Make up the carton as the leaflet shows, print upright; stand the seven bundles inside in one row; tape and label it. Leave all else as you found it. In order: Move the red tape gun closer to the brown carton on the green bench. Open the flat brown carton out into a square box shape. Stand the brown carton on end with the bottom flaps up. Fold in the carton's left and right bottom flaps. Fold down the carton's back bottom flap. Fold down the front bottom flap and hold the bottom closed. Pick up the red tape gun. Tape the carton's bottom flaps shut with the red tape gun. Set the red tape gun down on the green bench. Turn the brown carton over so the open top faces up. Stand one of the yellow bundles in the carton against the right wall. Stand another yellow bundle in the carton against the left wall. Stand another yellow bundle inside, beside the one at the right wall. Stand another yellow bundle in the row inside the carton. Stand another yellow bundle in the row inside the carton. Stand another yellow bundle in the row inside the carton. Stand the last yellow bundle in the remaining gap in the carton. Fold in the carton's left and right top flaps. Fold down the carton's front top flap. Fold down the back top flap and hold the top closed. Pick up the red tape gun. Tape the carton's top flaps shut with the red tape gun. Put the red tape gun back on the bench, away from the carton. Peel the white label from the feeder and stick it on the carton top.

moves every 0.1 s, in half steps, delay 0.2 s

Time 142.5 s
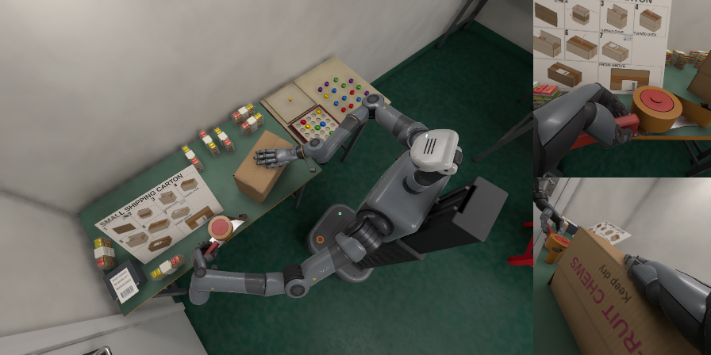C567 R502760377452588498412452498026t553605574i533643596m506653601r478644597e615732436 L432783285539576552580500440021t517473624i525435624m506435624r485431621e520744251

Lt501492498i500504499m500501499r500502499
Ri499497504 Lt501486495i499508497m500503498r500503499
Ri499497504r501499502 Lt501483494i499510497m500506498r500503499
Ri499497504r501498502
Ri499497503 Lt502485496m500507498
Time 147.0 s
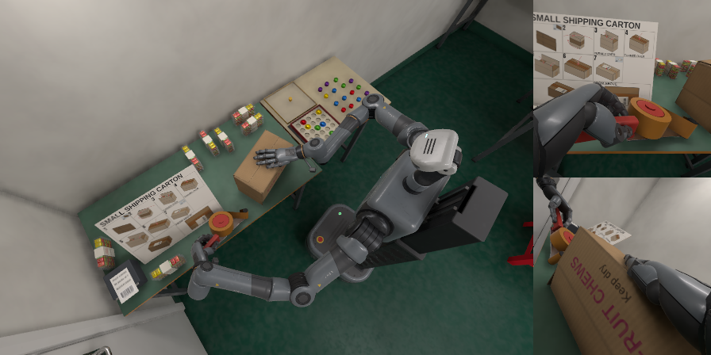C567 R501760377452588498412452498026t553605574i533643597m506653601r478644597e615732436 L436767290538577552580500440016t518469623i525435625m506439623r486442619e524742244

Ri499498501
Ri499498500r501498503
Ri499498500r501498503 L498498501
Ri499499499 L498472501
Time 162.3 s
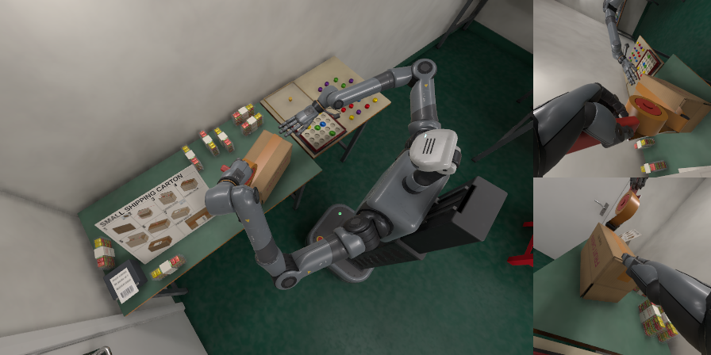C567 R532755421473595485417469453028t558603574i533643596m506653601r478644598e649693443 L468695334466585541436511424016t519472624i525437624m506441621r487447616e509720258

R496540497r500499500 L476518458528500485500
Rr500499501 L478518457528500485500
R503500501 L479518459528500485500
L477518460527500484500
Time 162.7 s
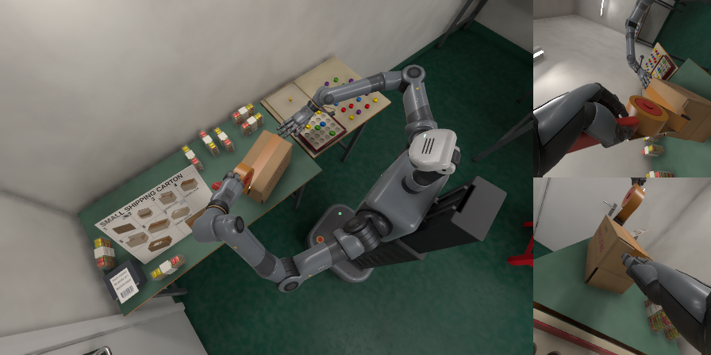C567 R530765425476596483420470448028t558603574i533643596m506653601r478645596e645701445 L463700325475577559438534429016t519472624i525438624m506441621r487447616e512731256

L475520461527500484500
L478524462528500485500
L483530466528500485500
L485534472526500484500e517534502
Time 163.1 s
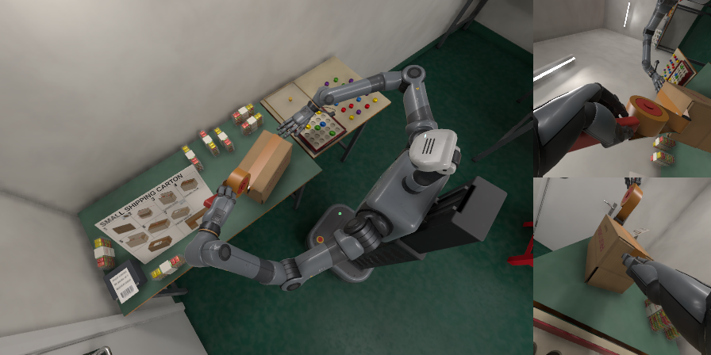C567 R530765425475596484420470448028t558603574i533643596m506653601r478645597e645701445 L458704317483566573443554438016t519472624i525438624m506441621r487446616e515739256

L484538474524500485500
L484538474524500485500
L484538474526500484500
L486538473526500484500
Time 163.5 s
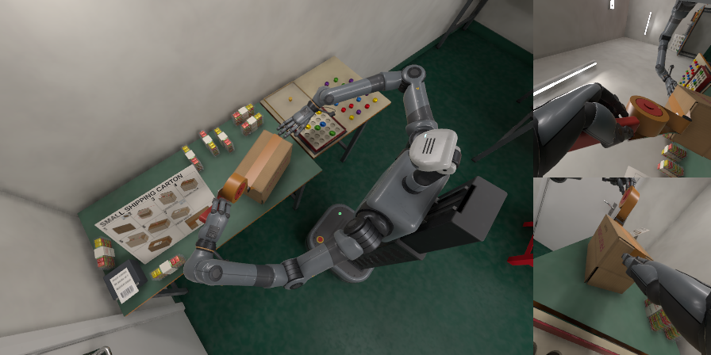C567 R530765425475596484420470448028t558603574i533643596m506653601r478645597e645700445 L454711311490552585450571450016t519472624i525438624m506441621r487446616e518747257

L486538473526502484500
L484538474526502484500
L485540476524500485500
L489542479524500485500
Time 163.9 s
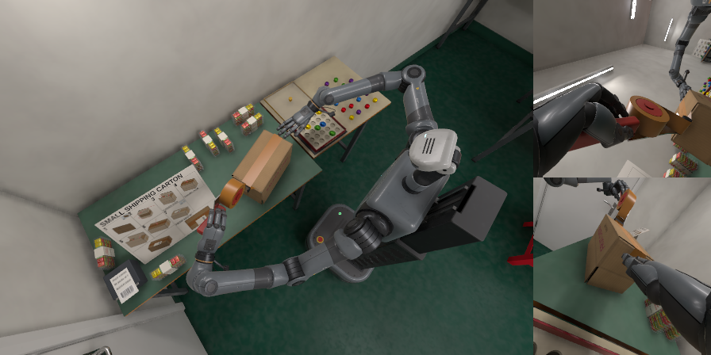C567 R530765425475596484420470448028t558603574i533643596m506653601r478645597e645700445 L451720305495537593459584464016t519472624i525438624m506441621r487446616e520753260

L492542484526500484500
L494544489526500484500
L495548491524500485500
L495548491524500485500
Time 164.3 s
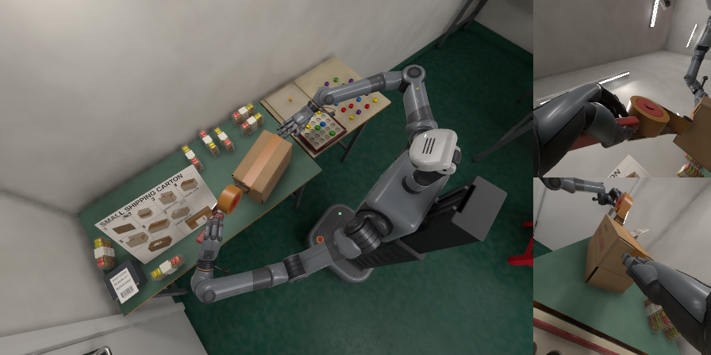C567 R530765425475596484420471448028t558603574i533643596m506653601r478645597e645700445 L448728301498520598469593481016t519472624i525438624m506442621r487446616e522757263

L495548491526500484500
L495546491526500484500
L495548491524500485500
L494540492520500487500
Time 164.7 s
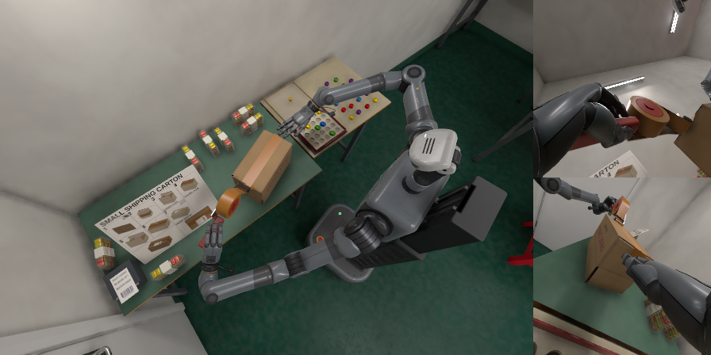C567 R530765425475596484420471448028t558603574i533643596m506653601r478645597e645700445 L447739299499503600480598497016t519472624i525438624m506442621r487446616e524761267

L498522496514500493500
hold
hold
hold
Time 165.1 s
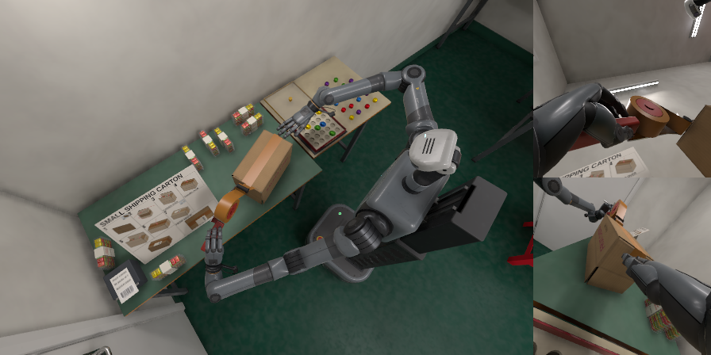C567 R530765425475596484420471448028t558603574i533643596m506653601r478645597e645700445 L446747297499489599488599511016t518472624i525438624m506442621r487446616e523762269

L500498500
hold
R491500496500498500500 L503498505496502500500
R478498489 L507498514487506505500e501494488
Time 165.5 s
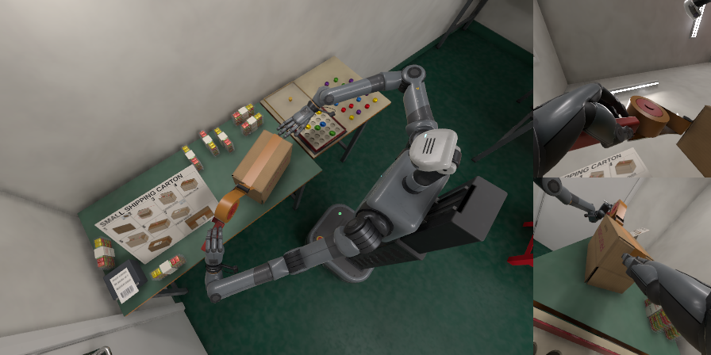C567 R530765425475596484420470448028t558603574i533643596m506653601r478645597e645700445 L446747297499489599488599511016t518472624i525438624m506442621r487446616e523762270

R478498484500498500500 L510500520487504505500e503500489
R487500484 L513502520494502501500e512514501
R494500489 L512500514e510514506
Le505510506
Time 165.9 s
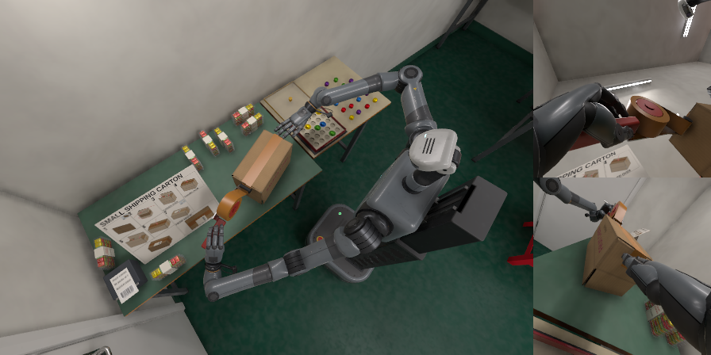C567 R527765423476596483421471447028t558603574i533643596m506653601r478645597e641701445 L447747300501497600485599503016t518472624i525438624m506442621r487446616e524762268

hold
hold
Ri500502497 L502512508
L502522508i499516493r501512494
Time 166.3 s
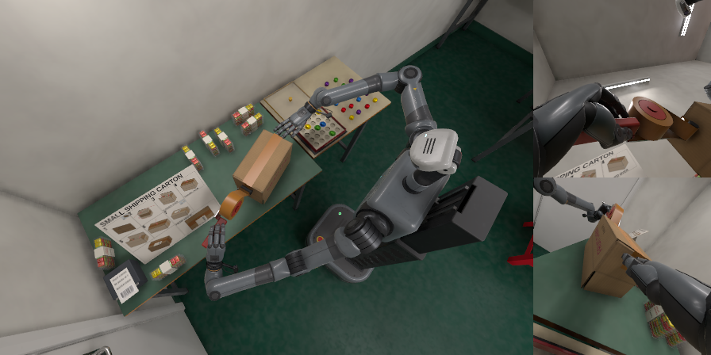C567 R526764423474595482420469448027t558603574i533641599m506653601r478645597e641701445 L448747301501498600485599502016t516473624i525440624m506442621r487444617e525763268

Ri500503496 L503512510498502501500t505463485
L506492511490502507500
L507464514481500512500
L510442515474500516500
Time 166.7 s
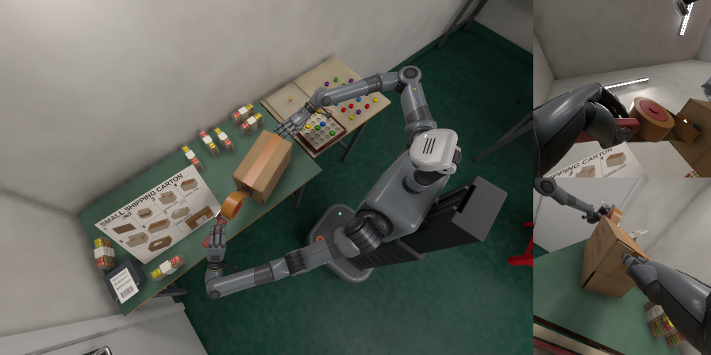C567 R526764423474595482420469448027t558603574i533641598m506653601r478645597e641701445 L448750301501499600485599502016t516473624i525440624m506442621r487444617e524762268

L513432520471502517500
Ri500502498 L515430524471502517500
L517432525470500516500
L517434525471500517500
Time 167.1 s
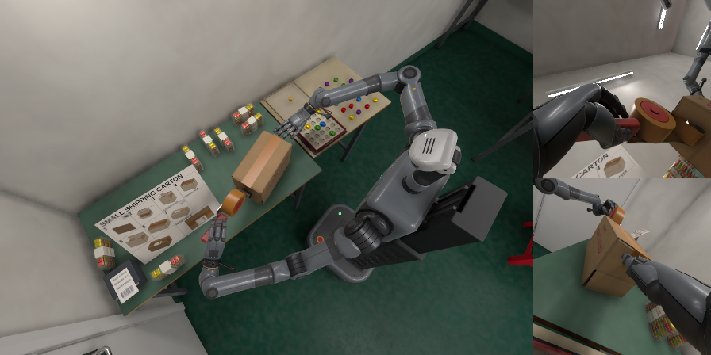C567 R526765422475595482421470447028t558603574i533643596m506653601r478645597e640701445 L449743303500517599474595484016t516473624i525440624m506441621r486443618e525761265

L519436528471500517500
L522440534471500517500
L524444537471500517500e489470479
L523448535473500516500
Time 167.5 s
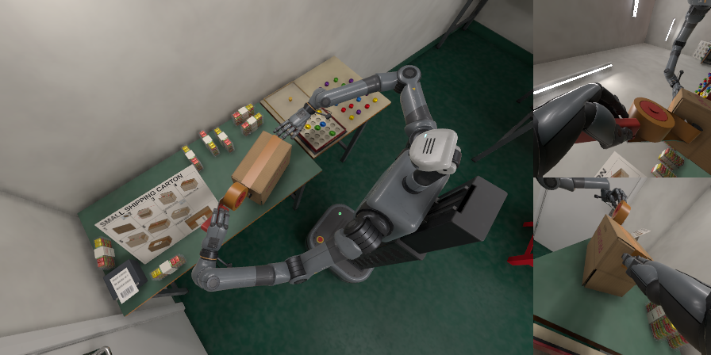C567 R526765422476596483421470447029t558603574i533644595m506653601r478645597e640701445 L453728310496543590460582459016t516473624i525440624m506442621r487444617e523756261

Ri500499501 L516466521483500511500
Ri500499502
hold
Ri500499501 L499498498
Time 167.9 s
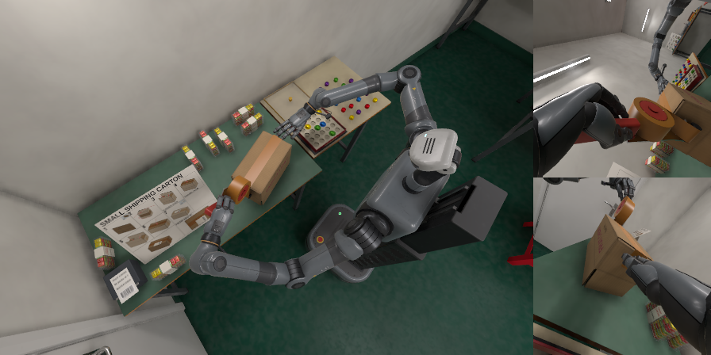C567 R526765422476596483421471447029t558603574i533644595m506653601r478645597e640701445 L457719316490560579451566444016t517473624i525440624m506442621r487444617e520750257

hold
hold
L504496500
L504494498
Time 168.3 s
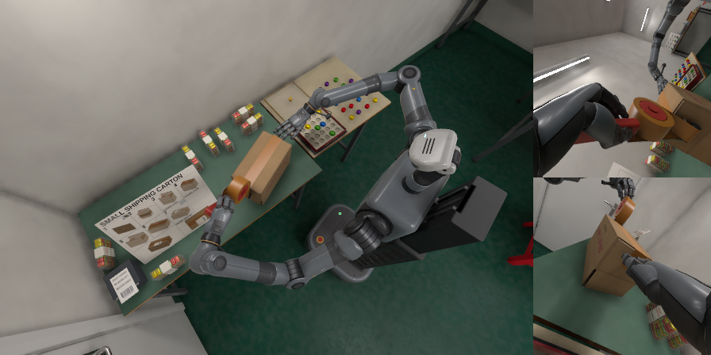C567 R526765422476596483421471447028t558603574i533642597m506653601r478645597e640701445 L456719316490560579451566444016t517473624i525440624m506442621r487444617e520750257

L504494498
hold
hold
L502498499
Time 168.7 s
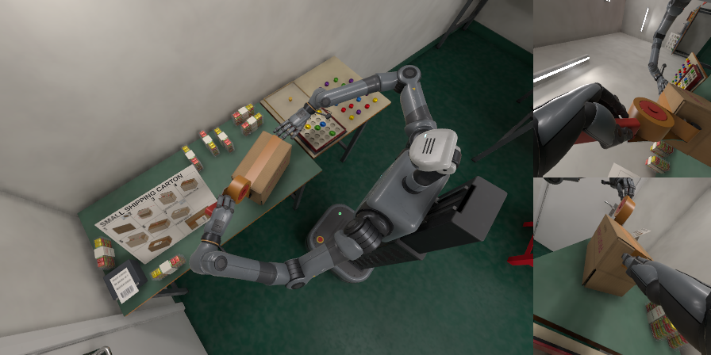C567 R526765422476596483421471447028t558603574i533643596m506653601r478645597e640701445 L457718316490560580451567444016t517473624i525440624m506442621r487444617e520750257

L503498501
L508494507498498501500
L511492512496498502500
L514490513495498503500
L514490513495498503500
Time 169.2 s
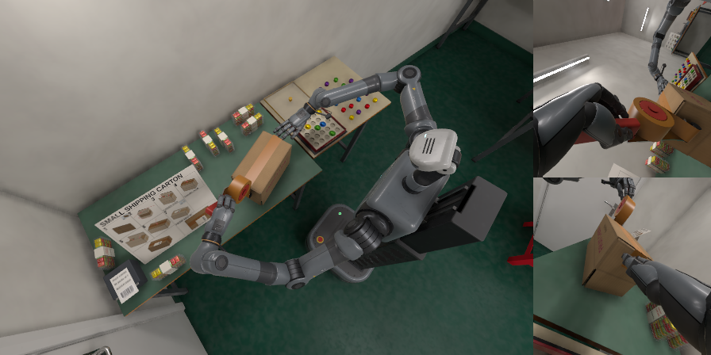C567 R526765422476596483421471447028t558603574i533643596m506653601r478645597e640701445 L457718317490560579451566444016t517473624i525440624m506442621r487444617e520750257

L511492512496498500500
L511492512496498500500
L512490514496500502500
L514490513496500502500
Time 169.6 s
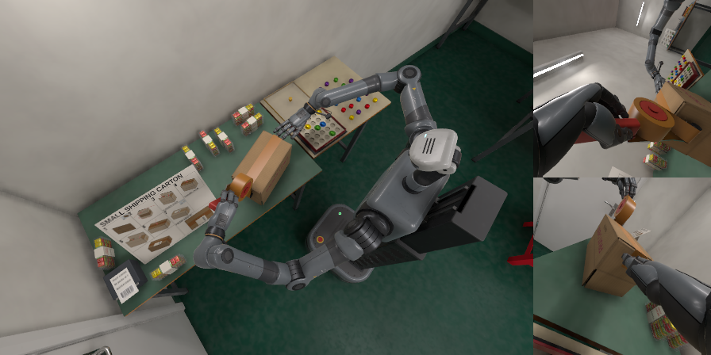C567 R526765422476596483421471447028t558603574i533643596m506653601r478645597e640701445 L460717320487564575451562439016t517473624i525440624m506442621r487444617e520750256

L514492513496498500500
L512494514496498500500
L512492514498498501500
Ri500501499 L511492512498500501500
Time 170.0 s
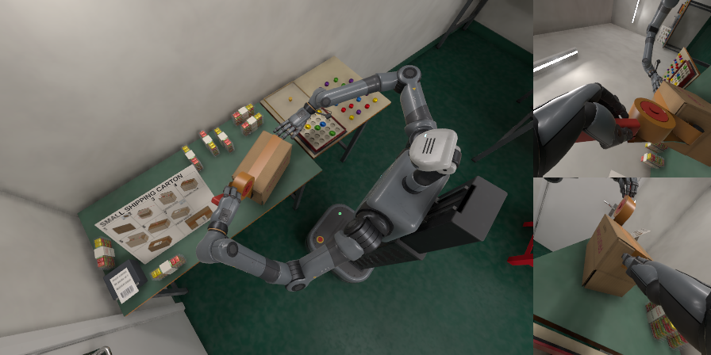C567 R526765422475595483421470447028t558603574i533642597m506653601r478645597e640701445 L462715323485568572450557435016t516474624i525440624m506442621r487444618e520749255

hold
R503496505 L499498498505500497500
R512490519 L492498484511500494500
R516480527 L485498472513500491500
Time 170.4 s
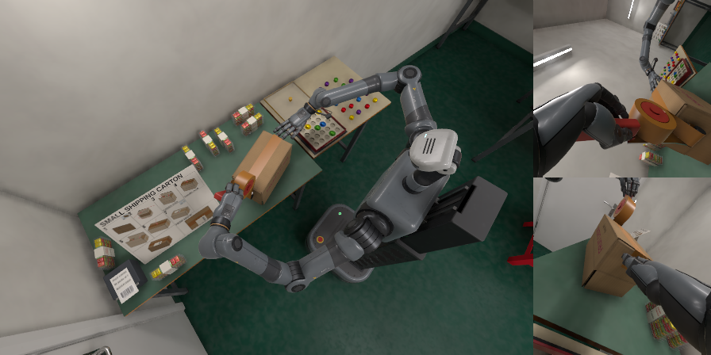C567 R526765422475595483421470447028t558603574i533642597m506653601r478645597e640701445 L464714324483571569449554433016t516474624i525441624m506442621r487444618e520748255

R516470526 L483494468514500493500
R513464520 L483494468514500493500
R510460515e510482497 L483494466514500493500
R509458513e512480496 L479488459516500492500
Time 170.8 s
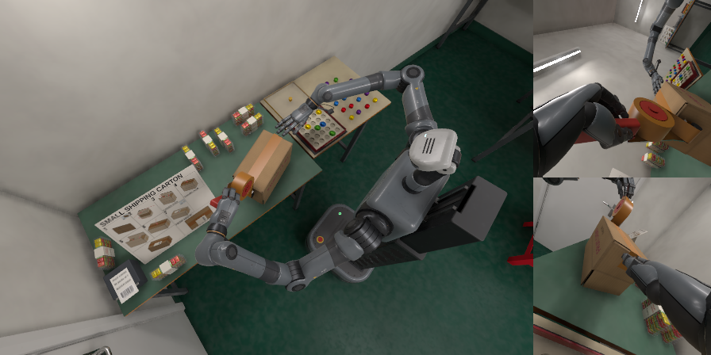C567 R529761427475596483421470447028t558603574i533643596m506653601r478644597e644700445 L461714320486566574452561437016t517473624i525440624m506442621r487444617e520749255

R508458512e510484497 L472474449520500487500
R507466510e510488497 L476470454520500487500
R503482505 L489482474512500494500
R501496502
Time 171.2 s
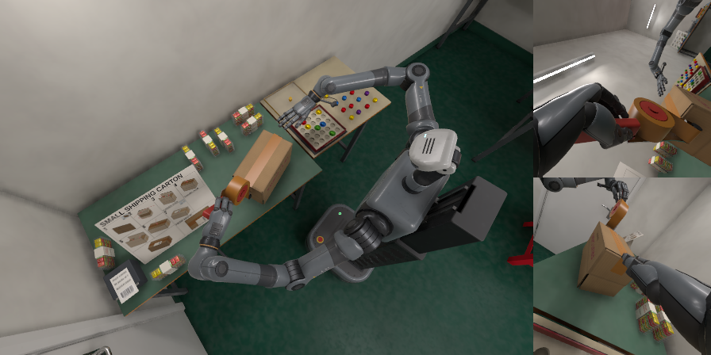C567 R531752430476596483421470447028t558603574i533643596m506653601r478644597e646697444 L456711311491558581457571444016t517474624i525440624m506442621r487444617e519748256

L501496502
hold
L497504495498496492500
L487518489493488477500
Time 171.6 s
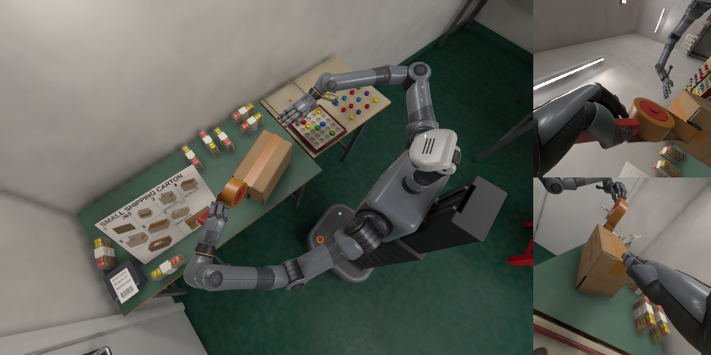C567 R531750431476596483421471447028t558603574i533643596m506653601r478644597e647696444 L454709308492554584459575448016t517474624i525440624m506442621r487444617e518747256

L481530485487484466500
L480534483485482463500
L479532482485480463500
L479532482486482464500
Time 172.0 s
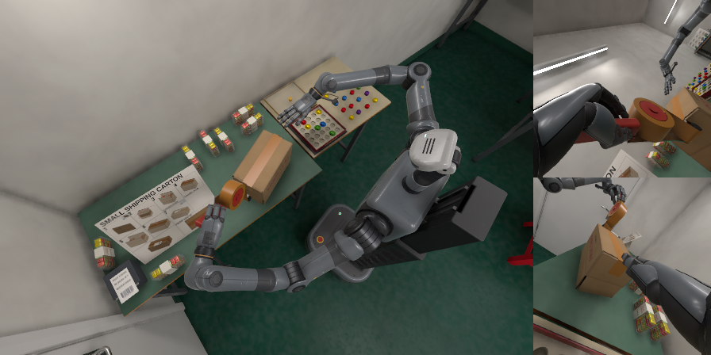C567 R531750431476596483421471447028t558603574i533643596m506653601r478644597e647696444 L452714306495560580473576441016t517474624i525440624m506442621r487444617e519747254

L479532482486482464500e509486475
L480534483483482464500
L479534482483482464500
L479532482485480463500
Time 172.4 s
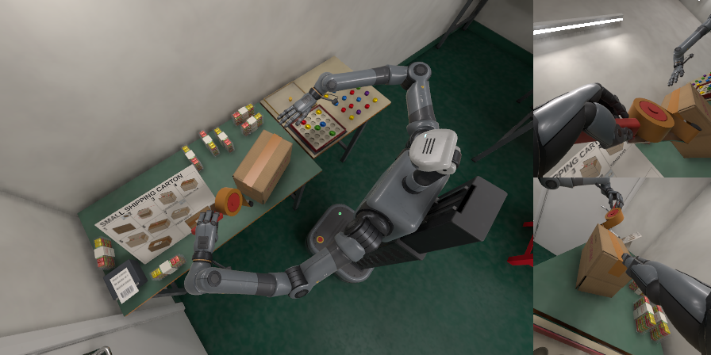C567 R531750431476596483421471447028t558603574i533643596m506653601r478644597e647696444 L447722302502570571503571430016t517474624i525440624m506442621r487445617e522745249

L477532482485480463500
L478534484485482463500
L477534482485482463500
L479532482484480465500
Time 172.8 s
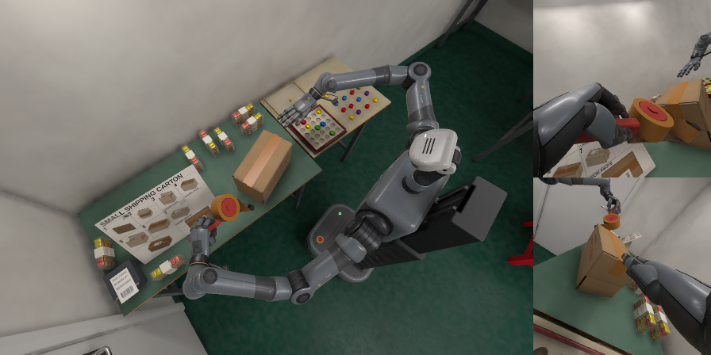C567 R531750431476596483421471447028t558603574i533643596m506653601r478644597e647696444 L443730298514577563531556424016t517473624i525440624m506442621r487445617e522741246

L479532482484480465500
L479534482485482463500
L478534484485482463500
L481534485483482464500
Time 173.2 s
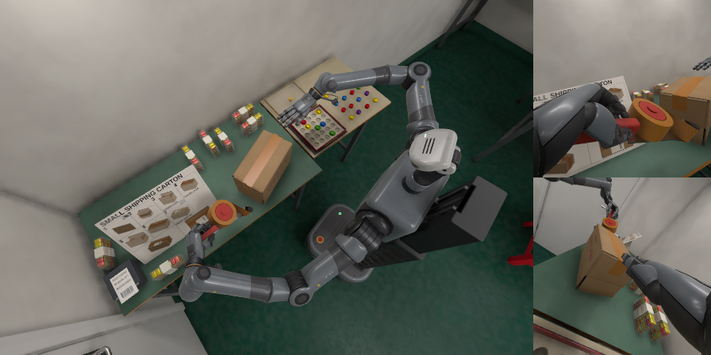C567 R531750431476596483421471447028t558603574i533643596m506653601r478644597e647696444 L438738294527579555555535424016t517473624i525440624m506442621r487445617e521737245

L485544488487484471500
L490566489
L495568494500498496500m500511494
L498536496m500511493
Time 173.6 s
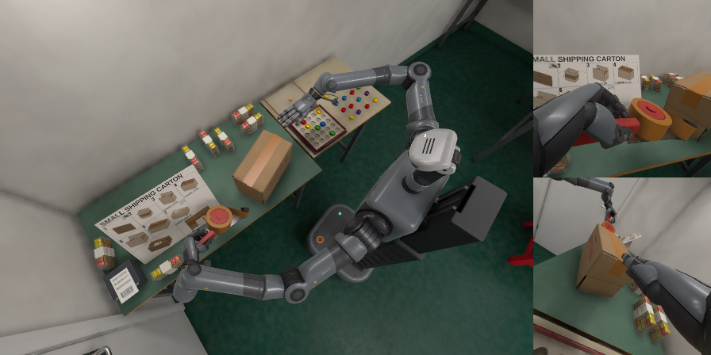C567 R531750431476596483421471447028t558603574i533643596m506653601r478644597e647696444 L434747291541576550570509429016t517473624i525440624m506442621r487446617e517732248

L500506500
hold
hold
L502506499504500503500
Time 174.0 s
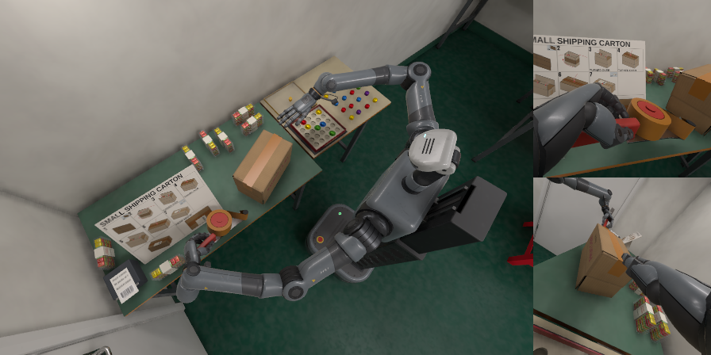C567 R531750431476596483421471447028t558603574i533643596m506653601r478644597e647696444 L433757290542576550571507430016t518473624i525440624m506443621r487447616e517735249

L504516498505502502500
L506520499505502502500
L505518502506502503500
L507520501506502503500
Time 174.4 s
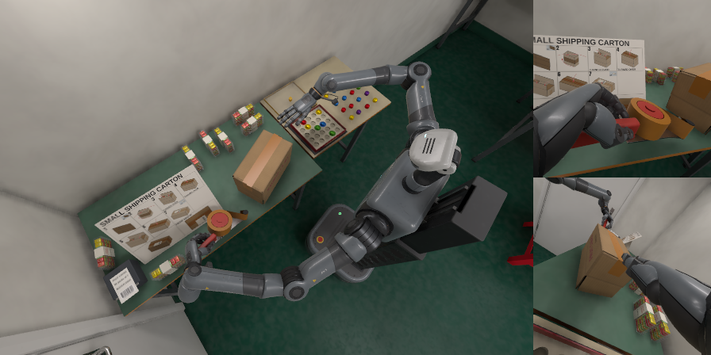C567 R531750431476596483421471447028t558603574i533643596m506653601r478644597e647696444 L434759290541576551571509430016t518474624i525440624m506443621r487447616e518736249

L506518499505502502500
L502510499
hold
hold
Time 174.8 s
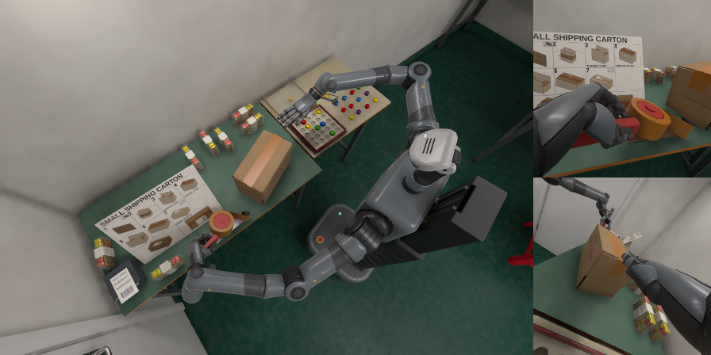C567 R531750431476596483421471447028t558603574i533643596m506653601r478644597e647696444 L435764290540575552569513429016t518474624i525440624m506443620r487447616e519739249

hold
Lt499489498i500500501m500494503r499492505
Lt500483496i500503499m500496503
L502496499t501478494i499507498m500498502r500495503
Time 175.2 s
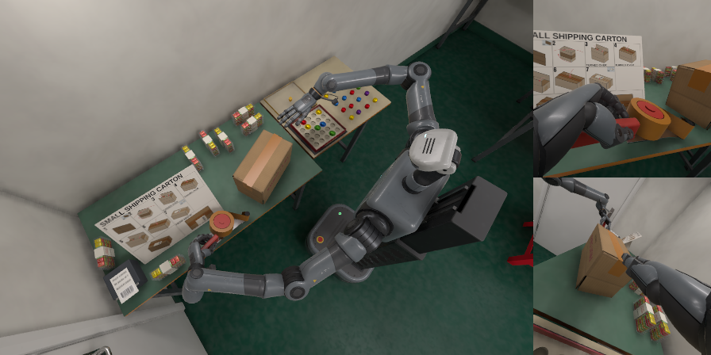C567 R531750431476596483421471447028t558603574i533643596m506653601r478644597e647696444 L435764290540575553569513429016t518474624i525440624m506443621r487447616e519740249

Li499511496m500503499
Lt500487496i500505498m500510496
Li500503499m500512495
L500500500
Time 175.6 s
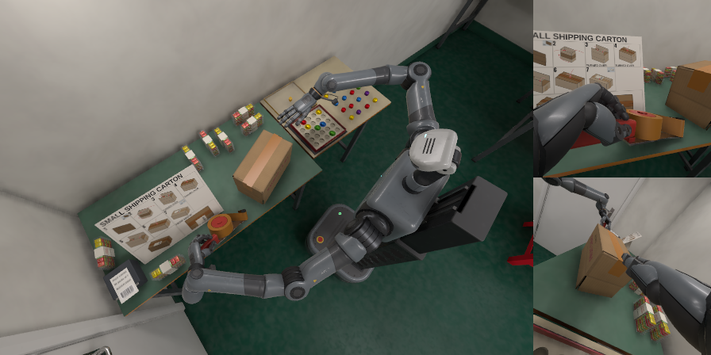C567 R531750431476596483421471447028t558603574i533643596m506653601r478644597e647696444 L435764290540575553569513429011t518466623i524443623m506434625r486441620e519739249

L497512495i500502500m500510496
L493528490
L491536487m500512495
L490538489
L492538488
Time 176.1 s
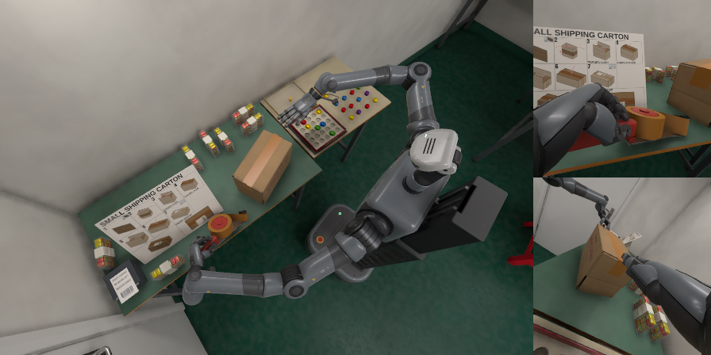C567 R531750431476596483421470447028t558603574i533643596m506653601r478644597e647696444 L434768288540575553569514429011t517466623i524444623m506434625r486441620e518739251

L493536490
L494538492t502487497i500499500m500513494
L495536494
L495522496
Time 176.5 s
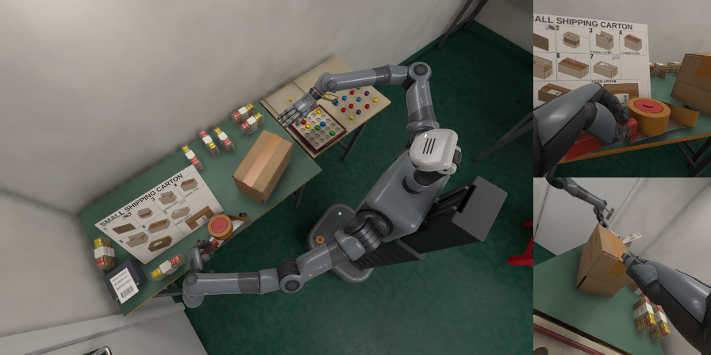C567 R531750431476596483421471447028t558603574i533643596m506653601r478644597e647696444 L432776286540574553569514429010t516467623i524445622m506435625r486440620e515738255

L497508499
L499506498t504485495i500497501m500511495
hold
L499508498t503489497m500508496
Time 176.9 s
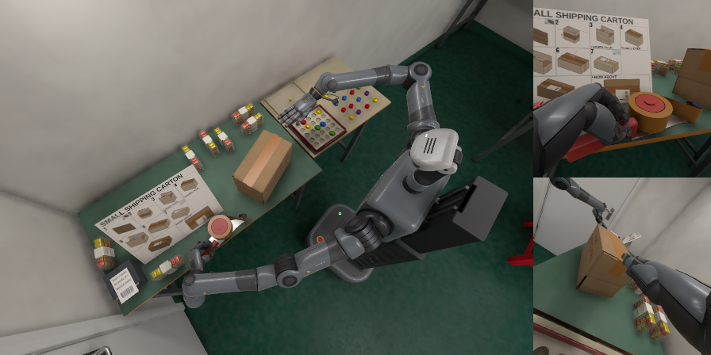C567 R531750431475596483421470447028t558603574i533643596m506653601r478644597e647696444 L432779286540575553569514429011t516468624i524446622m506436624r486439621e512736259

Lt501496499i500499500m500503499r500501500
Lt499501500m500499500r500499500
L498508501t499502500m500499500
Lt499502500i500498501m500498500r500498500
Lt500502500i500497501m500498500r500497500
Lt500507500i501491502m500495500r499494500
Lt500511500i502480503m500489501r499489500
Lt501515500i503469503m500485501r499486500
